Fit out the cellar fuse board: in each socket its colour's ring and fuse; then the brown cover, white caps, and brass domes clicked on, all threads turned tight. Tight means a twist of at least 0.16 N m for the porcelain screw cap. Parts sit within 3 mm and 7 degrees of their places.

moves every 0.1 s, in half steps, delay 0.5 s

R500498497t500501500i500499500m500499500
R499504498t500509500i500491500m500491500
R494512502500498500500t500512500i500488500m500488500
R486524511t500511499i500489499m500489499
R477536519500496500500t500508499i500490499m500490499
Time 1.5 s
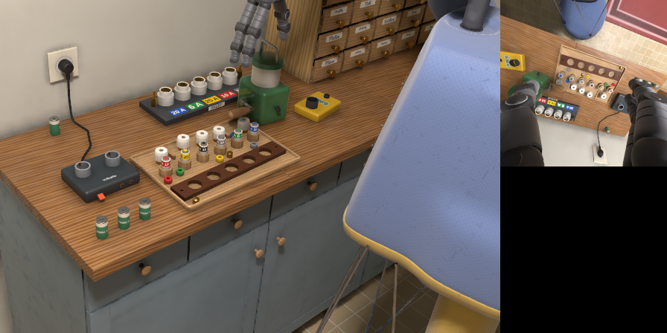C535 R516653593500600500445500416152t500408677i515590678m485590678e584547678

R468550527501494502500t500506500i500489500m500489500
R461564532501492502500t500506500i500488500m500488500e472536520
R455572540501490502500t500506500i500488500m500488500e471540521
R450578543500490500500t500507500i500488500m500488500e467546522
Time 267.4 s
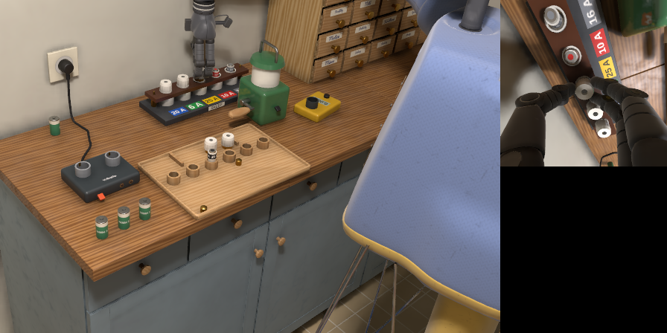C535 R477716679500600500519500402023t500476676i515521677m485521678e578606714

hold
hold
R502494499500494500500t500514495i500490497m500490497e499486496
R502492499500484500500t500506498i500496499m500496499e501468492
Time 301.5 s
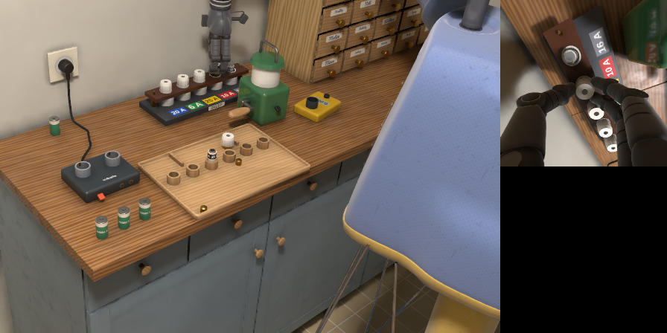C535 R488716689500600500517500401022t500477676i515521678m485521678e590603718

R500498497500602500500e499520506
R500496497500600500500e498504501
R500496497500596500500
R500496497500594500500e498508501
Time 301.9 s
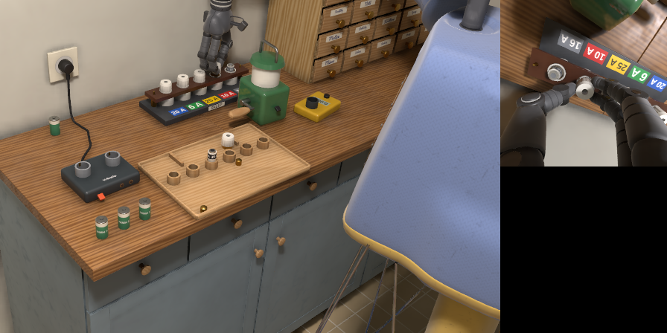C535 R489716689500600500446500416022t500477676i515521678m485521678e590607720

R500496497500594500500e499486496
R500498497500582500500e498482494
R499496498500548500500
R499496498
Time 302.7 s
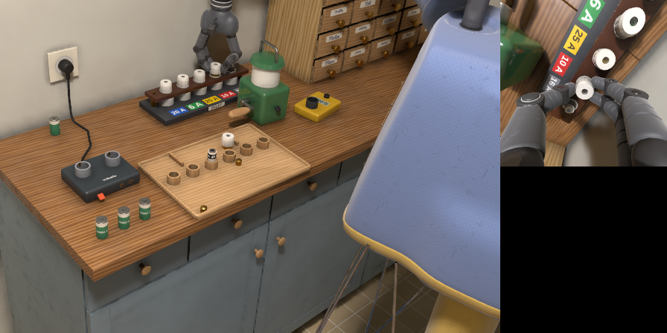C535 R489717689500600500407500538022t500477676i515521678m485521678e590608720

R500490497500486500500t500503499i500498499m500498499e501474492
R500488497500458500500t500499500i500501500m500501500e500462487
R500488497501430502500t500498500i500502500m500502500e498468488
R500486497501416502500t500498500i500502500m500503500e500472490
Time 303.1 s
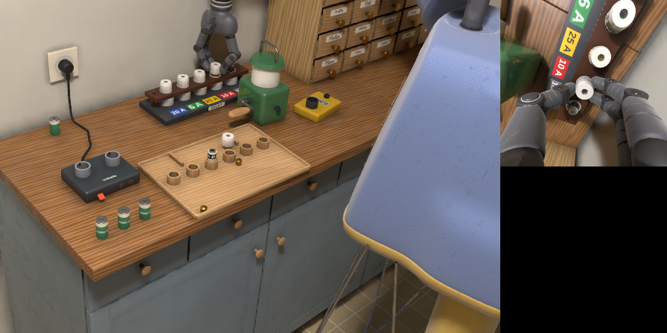C535 R489717689500600500411500545022t500476676i515521678m485521678e590608720

R502488499500408500500m500502500e499480493
R500490500500404500500t500499499e498480491
R500494500500402500500m500501500e496482493
R502494499503402500500i500501500
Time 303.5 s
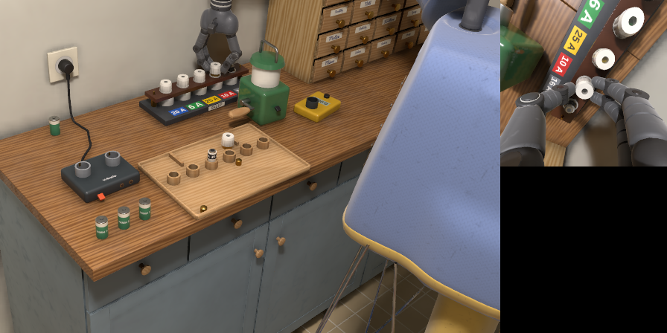C535 R489716689500600500403500526026t500474677i515523678m485522678e590603718

R499494498501402502500e495482491
R500498497500406500500
R499496498500408500500
R499496498501406502500
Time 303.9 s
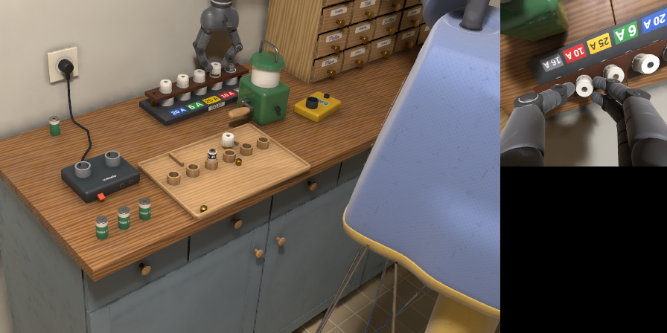C535 R489714689500600500412500453030t500473676i515525678m485525678e590596716

R499496498501402502500
R499498496503398500500
R499498496503396500500
R499496496501396502500e491480486
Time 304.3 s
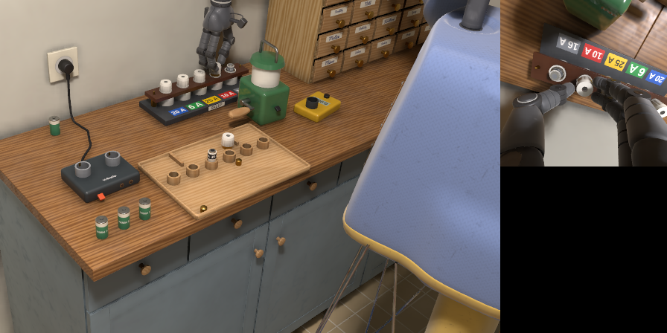C535 R489714689500600500462500407031t500472676i515525678m485525678e590592714

R499496496500398500500
R499496496500398500500
R499496496501398502500e492478484
R500496497501398502500
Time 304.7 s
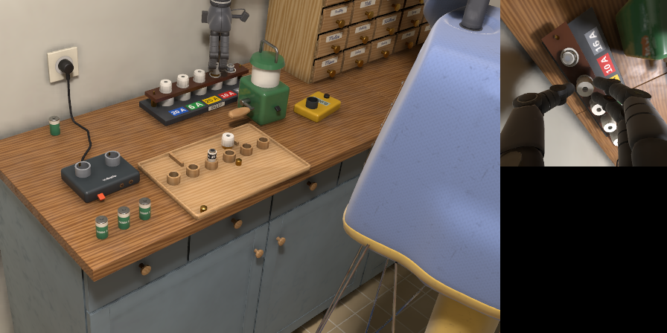C535 R488714690500600500525500403031t500472676i515525678m485525678e589589712

R501496494501396502500
R501498494500396500500e489474480
R502498496502398499500
R499496496501398502500
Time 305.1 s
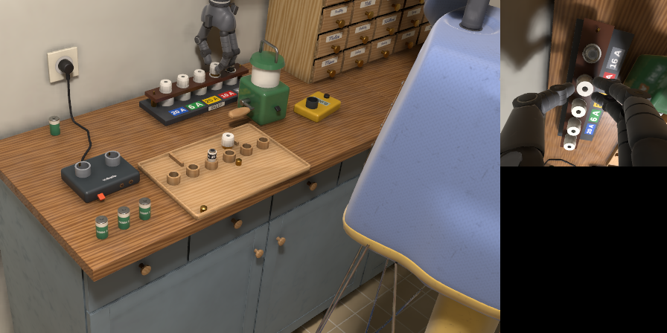C535 R488714689500600500584500445031t500472676i515525678m485525678e588584709

R501496494501398502500t500500501e492476481
R503500497501398502500
R502502496500398500500
R502506496500398500500e484478477
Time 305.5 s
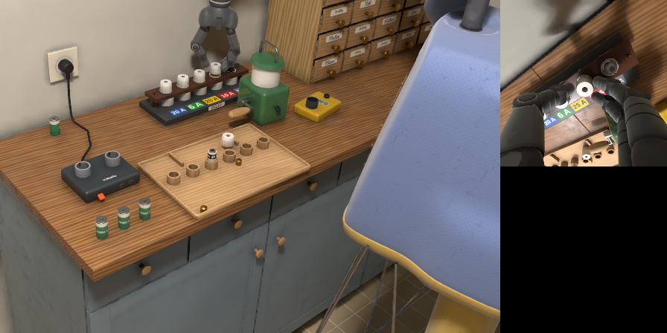C535 R488714689500600500599500517031t500472676i515525678m485525678e587578705

R502504496501396502500
R502502496501416502500
R503500497500456500500
R502498499500486500500
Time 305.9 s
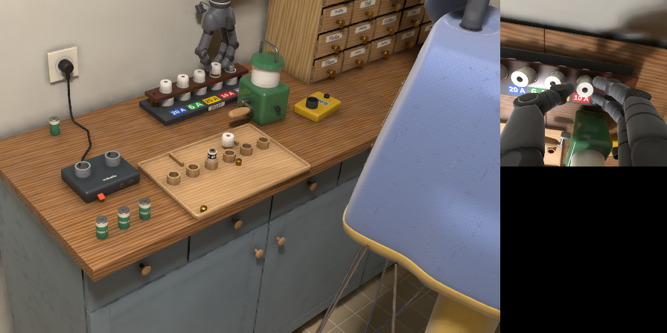C535 R488714689500600500561500579031t500472677i515525678m485525678e585572700

hold
hold
R501496494500508500500t500506500i500494500m500494500
R501496494500516500500e504524520
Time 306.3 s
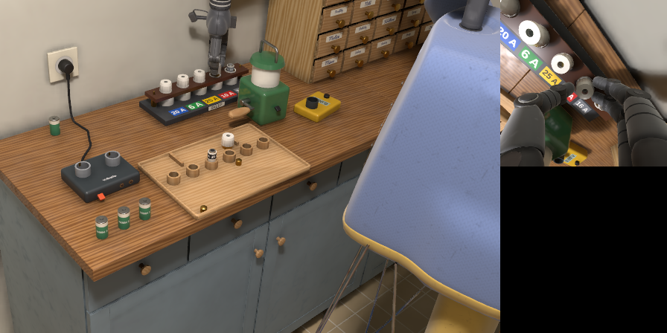C535 R488716688500600500501500600031t500472677i515525678m485525679e582567695

R500498497500532500500t500506500i500494500m500499500
R500498500500550500500t500504498i500497498m500495498
R499498498500574500500t500510495i500492496m500490496
R499498498500594500500t500515494i500490496m500487496e503532523
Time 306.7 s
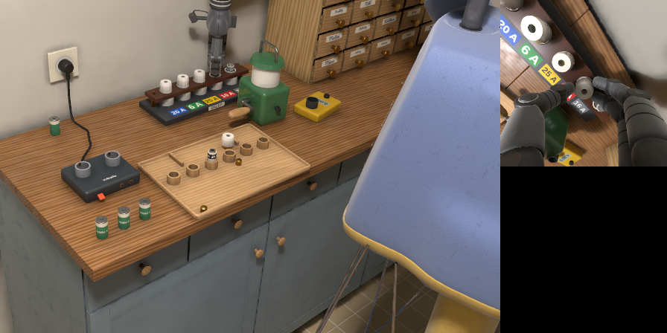C535 R488716689500600500499500600030t500473677i515525678m485525678e582566695

R499496498500604500500t500516493i500489496m500487495
R500496497500606500500t500517493i500488496m500486495
R499496498500606500500e505536525
R499496498499606498500
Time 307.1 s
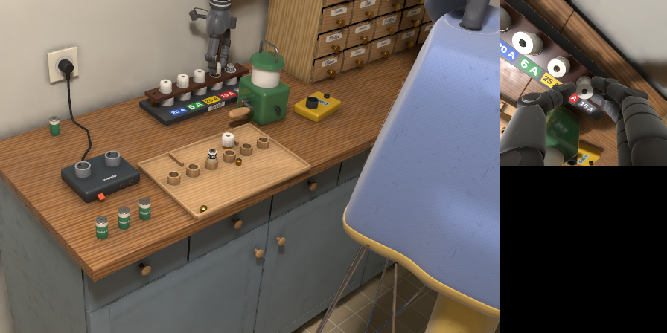C535 R488716689500600500527500596025t500475677i515522678m485523679e584570699

R500496497499604498500e504534520
R500496497500602500500
R502496499500602500500e506532521
R502496499500602500500
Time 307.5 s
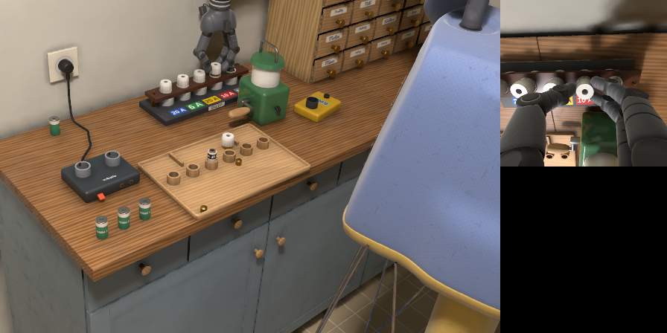C535 R488716689500600500585500552023t500477676i515521678m485522678e585577704

R500496497500600500500e504530517
R500496497500600500500
R500496497500600500500e506530516
R500496497500602500500
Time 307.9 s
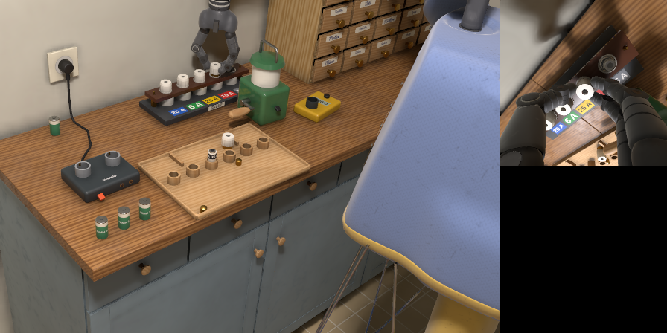C535 R488716689500600500598500480023t500477676i515521678m485522678e587583708

R500496497500602500500e504528515
R500496497500600500500
R500496497500600500500e503526513
R500496497500602500500
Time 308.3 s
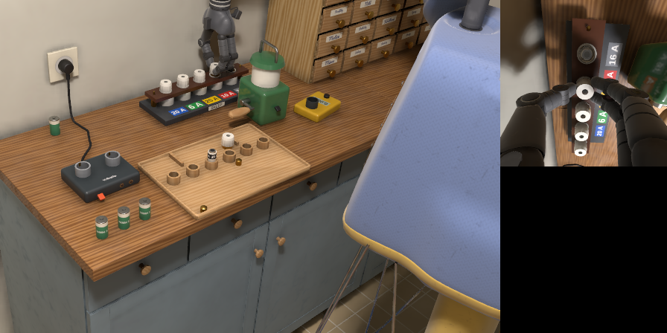C535 R488716690500600500560500420023t500477676i515521678m485522678e588589712

R500496497500602500500e505526512
R500496497500600500500
R500496497500600500500e502524509
R500496497500600500500
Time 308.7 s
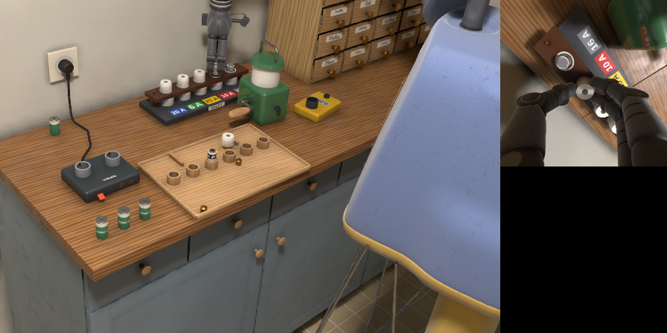C535 R489716689500600500491500400023t500477676i515521678m485522678e589594714

R500496497500602500500e503524510
R500496497500602500500
R499496498500602500500e498522507
R499496498500600500500
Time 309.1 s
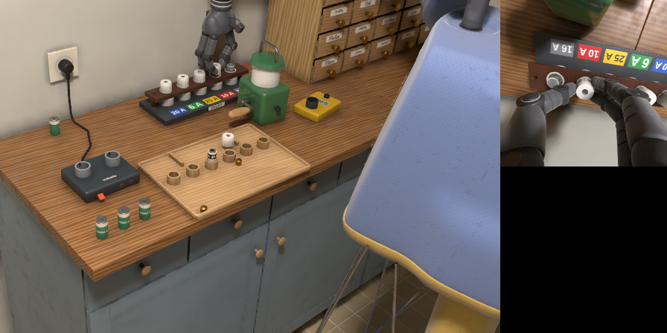C535 R489717689500600500427500432022t500477676i515521678m485522678e590599717

R499496498500600500500e501522507
R499496498500600500500
R499496498500572500500
R502496499500534500500
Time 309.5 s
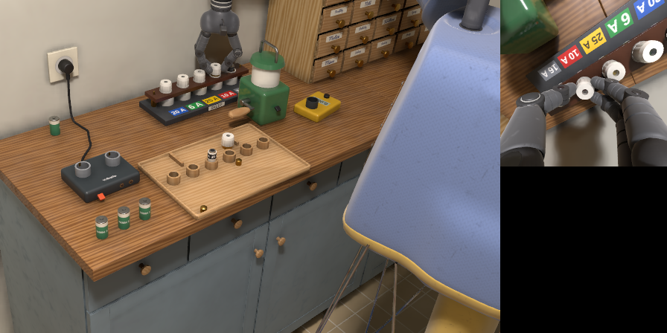C535 R489717689500600500400500498023t500477676i515521678m485522678e590604719

R502496499
hold
Rt500515495i500489497m500487496
R502496499500496500500t500507498i500495499m500494499e499488496
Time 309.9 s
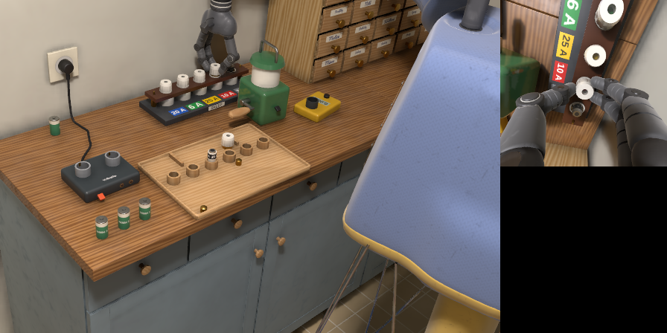C535 R489717688500600500423500563023t500477676i515521678m485522678e590608720

R502496499500490500500t500499500i500501500m500501500e496478493
R502494499502468499500t500498500i500502500m500502500e498464488
R503492500503438500500t500498500i500502500m500502500
R502490499501420502500e500474490
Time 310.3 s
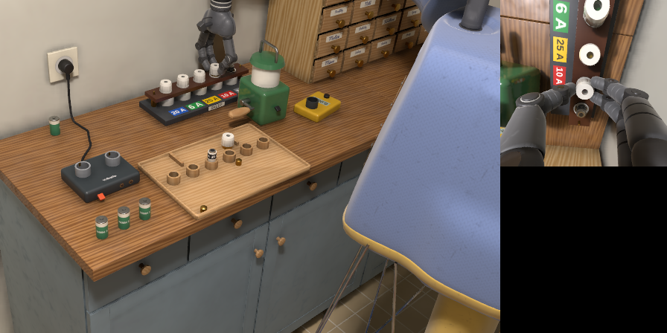C535 R489717688500600500428500569023t500477676i515521678m485522678e591609720

R500490500500410500500i500500499e501474492
R502490499500404500500e498478491
R500490500500400500500t500501499e496484493
R502494499501398502500i500501500m500501499e498480491
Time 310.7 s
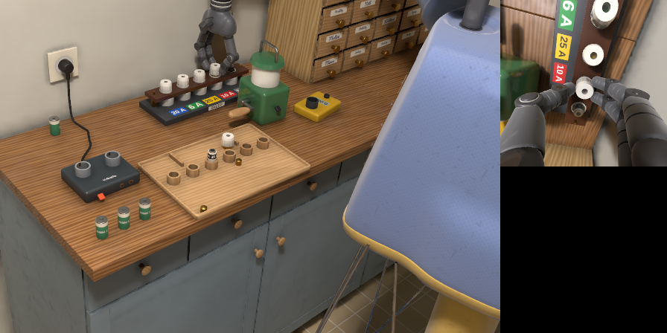C535 R489716689500600500418500557027t500474677i515524678m485524678e590604719

R500496500501400502500t500499500m500501500
R500496497501406502500i500502501m500501500
R500496497502410499500
R497496497502406499500
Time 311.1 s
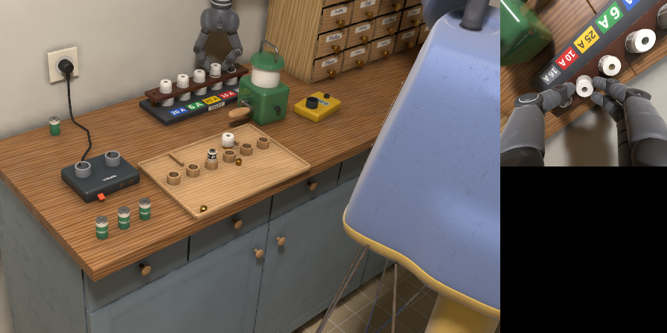C535 R489715689500600500400500495028t500474677i515524677m485525678e590598717

R497496497501402502500
R499498498501400502500
R500496500501400502500
R499496498502400499500e491478486
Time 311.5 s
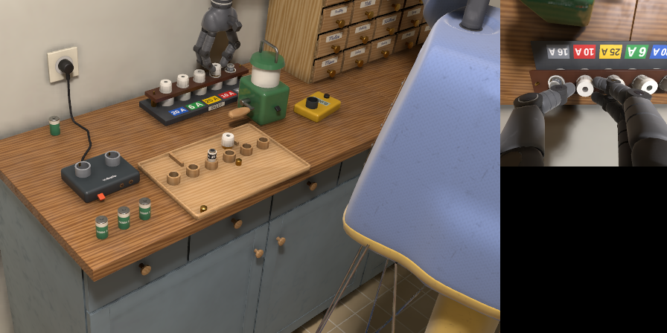C535 R489715689500600500427499431030t500473676i515525678m485525678e591594715

R499496496502400499500
R498496494501398502500e490476485
R499498496501398502500
R500496497501400502500
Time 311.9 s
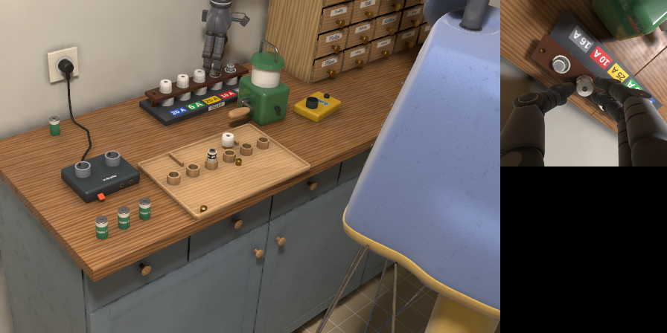C535 R488715689500600500490500401030t500473676i515526678m485525678e590591713

R501500494500398500500e489480483
R499502496500396500500
R499504496501396502500e486476480
R502506496501396502500
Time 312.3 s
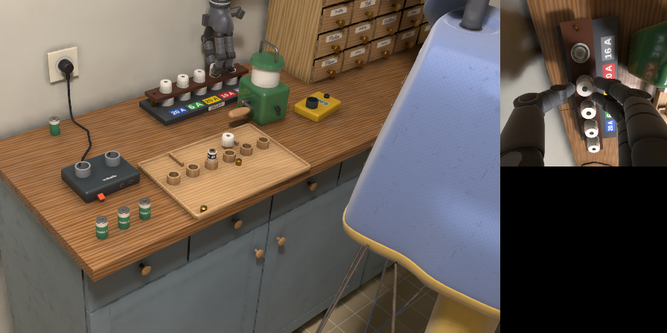C535 R488715689500600500559500419030t500473676i515526678m485525678e588586710

R501504494501404502500
R500500497500440500500
R500498497500478500500
hold
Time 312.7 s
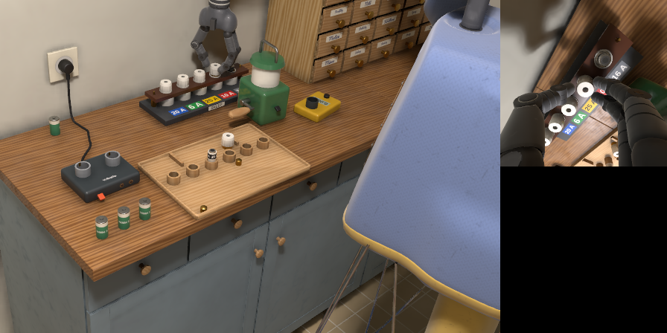C535 R488716689500600500599500489030t500473676i515526678m485525678e586579706

hold
R500496497500508500500t500504500i500495500m500495500
R500496497500516500500e502520512
R502498499500532500500t500504500i500498500m500495500
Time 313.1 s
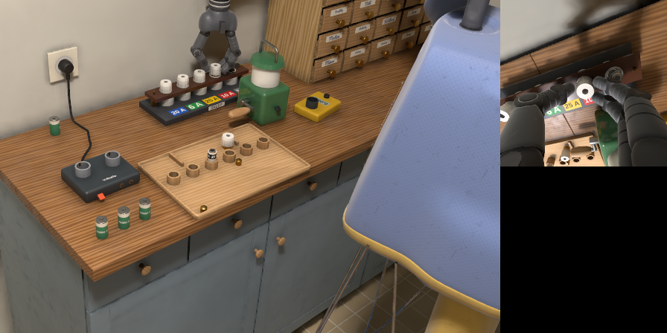C535 R488717689500600500594500534030t500473676i515526678m485525678e585576703

R502498499500550500500t500502499i500497499m500497499
R502498499500574500500t500509497i500492497m500492497
R499498498500592500500t500515494i500487495m500488495e502532519
R499498498500600500500t500517493i500487495m500486495
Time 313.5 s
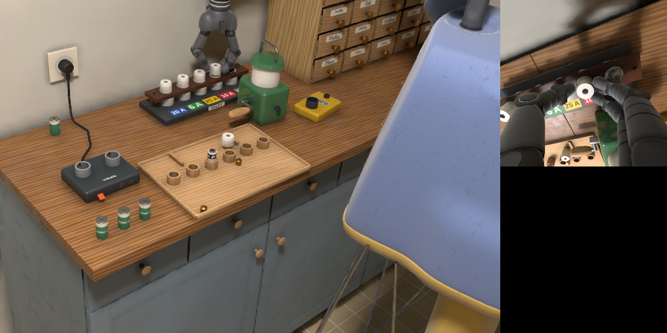C535 R488716689500600500595500531027t500475676i515524679m485524678e585576703

R502496499500604500500i500486496
R502496499499604498500t500516494e502532519
R502496499499604498500
R500496497500602500500m500486495e501528514
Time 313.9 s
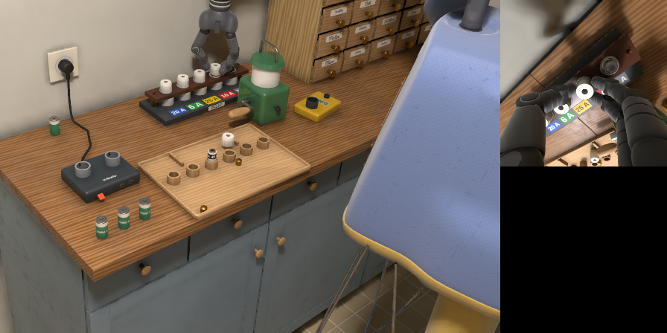C535 R488717689500600500599500489024t500476676i515522678m485523678e587581707

R500496497500602500500
R502496496500604500500
R500496497500604500500e504530515
R500496497500604500500
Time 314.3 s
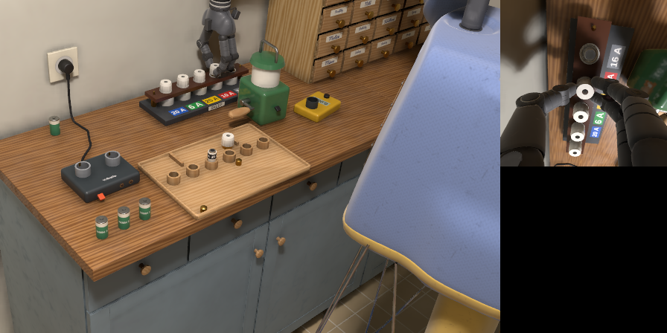C535 R488717690500600500566500425023t500477676i515522678m485522678e588587711

R502496496500602500500e502526512
R500496497500600500500
R500496497500598500500e500526510
R500496497498598501500
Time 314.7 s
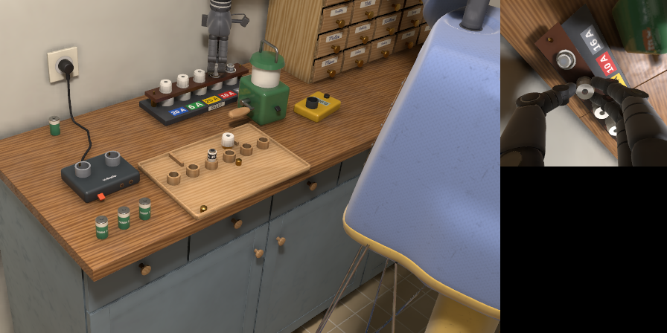C535 R489717690500600500497500400022t500477676i515522678m485522678e589593714

R500496497498598501500e502524509
R500496497500600500500
R499496496500600500500e498522507
R499496496500600500500
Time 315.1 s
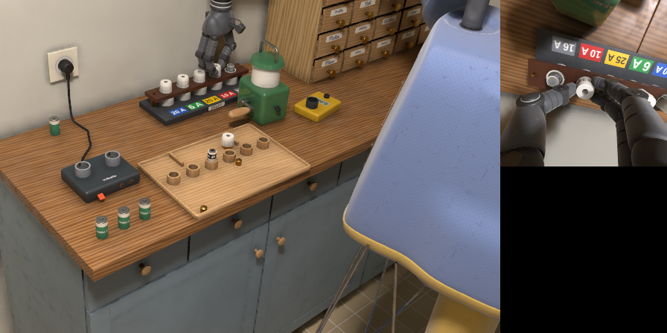C535 R489717689500600500425500434023t500477676i515522678m485522678e590599717

R500496497500596500500e501522507
R500496497500566500500
R500496497500528500500
R499496498500506500500
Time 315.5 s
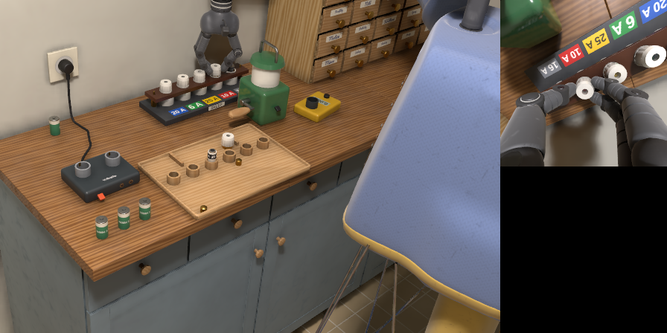C535 R489717689500600500400500490022t500477676i515522678m485522678e590602718

hold
Rt500514495i500489496m500489496
R502496499501496502500t500506498i500495498m500495498e500492497
R502496499501488502500t500499500i500501500m500501500e499478493
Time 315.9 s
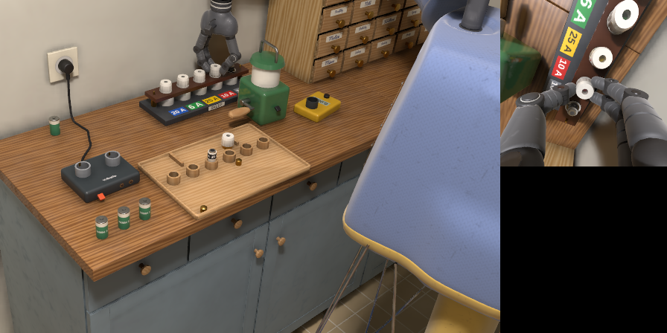C535 R489717689500600500411500545022t500477676i515522678m485522678e590606719

R502492499500460500500t500498500i500502500m500502500e497464487
R500490500500428500500t500498500i500502500m500502500e497464487
R500490500501408502500e498472488
R500490500501400502500e498478491
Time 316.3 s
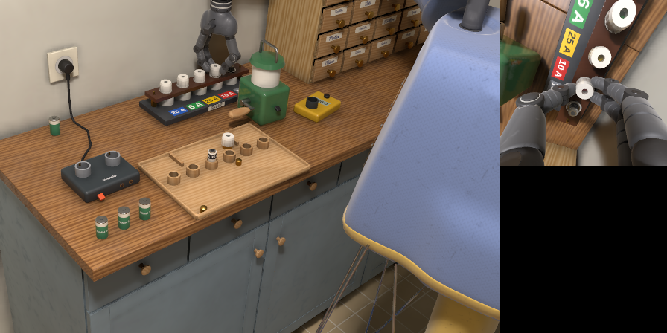C535 R489717689500600500411500546023t500477676i515522678m485522678e590606719

R502490499500400500500e498480491
R500490497500404500500t500501500e494480489
R500496497503406500500i500501500m500501500e494488492
R499496498501406502500t500499500
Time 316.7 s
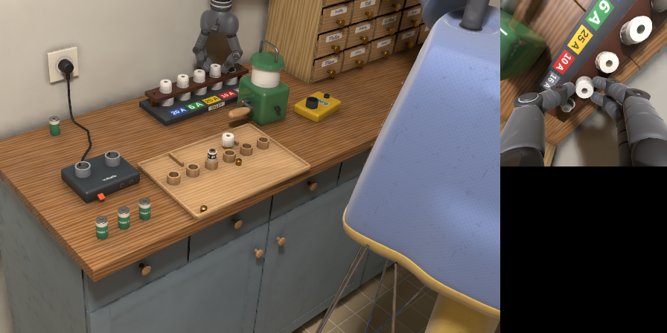C535 R489716689500600500401500512028t500474676i515524678m485524678e590600717

R500496500501402502500
R500496500501400502500
R499496496502400499500
R499498496502400499500e489480486
